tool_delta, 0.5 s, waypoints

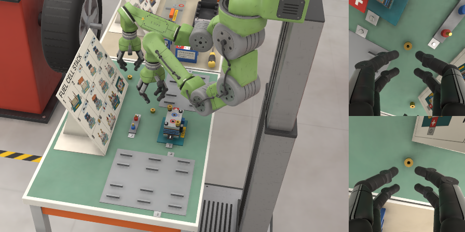R -128 1244 1674, 1 100 -1, -99 1 -10, 28, tips 18 -22 147, 18 22 147, -18 22 146, -18 -22 146. L -28 1231 1459, 0 100 -1, -94 -1 -35, 28, tips 18 22 147, 18 -22 147, -18 -22 147, -18 22 146. Base. Camera 1296, 3 67 74, 100 -5 0

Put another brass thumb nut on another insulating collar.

R501501499499500500499t500500500i500500500m500500500r500500500 L499499511500499500500t500500501i500500501m500500500r500500501 B500500500
